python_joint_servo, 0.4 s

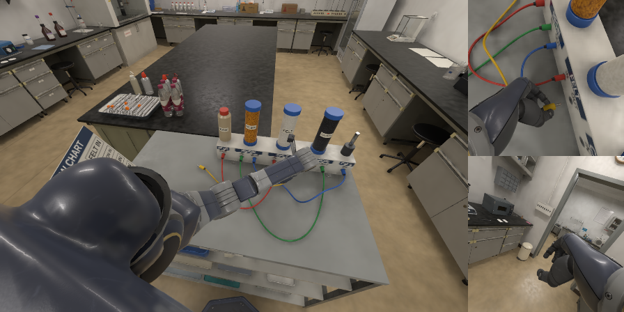R joints 81 15 -49 124 -62 -108 64, 198 -541 261, -11 -53 -84, -56 -66 50, 15, tips 15 26 124, 15 69 126, 7 43 74, -10 40 66, -22 39 59. L joints 7 46 -39 53 3 -84 165, 656 186 51, 69 -13 -71, 45 -70 56, 2, tips 16 -35 124, 16 -58 125, 7 -45 63, -10 -43 56, -22 -42 51. Torso joints 750. Base. Head 39 46. Camera 96 50 693, 54 44 -72, 63 -78 0
right.servo_j([1.406, 0.254, -0.856, 2.168, -1.080, -1.888, 1.120])
right.gripper.move(0.015)
right.move_thumb(0.015, 0.026, 0.124)
right.move_index(0.015, 0.069, 0.126)
right.move_middle(0.007, 0.043, 0.074)
right.move_ring(-0.010, 0.040, 0.066)
right.move_little(-0.022, 0.039, 0.059)
left.servo_j([0.126, 0.802, -0.681, 0.924, 0.051, -1.459, 2.879])
left.gripper.move(0.002)
left.move_thumb(0.016, -0.035, 0.124)
left.move_index(0.016, -0.058, 0.125)
left.move_middle(0.007, -0.045, 0.063)
left.move_ring(-0.010, -0.043, 0.056)
left.move_little(-0.022, -0.042, 0.051)
torso.move(0.750)
base.move(0.000, 0.000, 0.000)
head.move(0.679, 0.802)

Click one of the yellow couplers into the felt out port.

right.gripper.move(0.016)
right.move_thumb(0.015, 0.025, 0.125)
right.move_little(-0.021, 0.039, 0.060)
left.servo_j([0.125, 0.806, -0.678, 0.903, 0.052, -1.440, 2.874])
left.gripper.move(0.000)
left.move_thumb(0.019, -0.047, 0.120)
left.move_index(0.017, -0.047, 0.121)
left.move_middle(0.007, -0.044, 0.063)
left.move_ring(-0.011, -0.044, 0.055)
left.move_little(-0.022, -0.042, 0.050)
base.move(0.000, 0.000, -0.001)
